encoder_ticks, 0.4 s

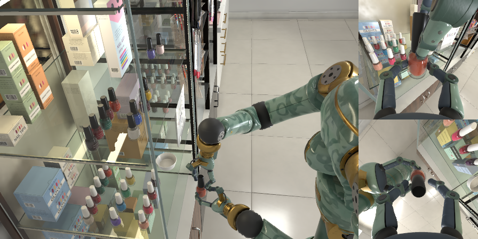R joints 40 27 -47 112 -132 103 -86, 364 -58 1138, 16 15 -98, 80 -59 4, 29, tips 0 -20 97, 0 20 97. L joints -7 6 -30 106 -146 18 -123, 362 -55 1103, 76 -63 -14, -64 -77 0, 20, tips 0 14 96, 0 -16 97. Torso joints 630. Camera 271 553 1855, 18 -76 -62, -98 -17 -7
2508,2355,1508,3326,544,3222,1073,29,0,-20,97,0,20,97,1969,2111,1712,3254,391,2250,644,20,0,14,96,0,-16,97,630

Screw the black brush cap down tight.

2644,2344,1370,3227,658,3255,1017,28,0,-20,97,0,20,97,1968,2111,1712,3255,391,2249,644,5,0,-16,73,0,25,57,631
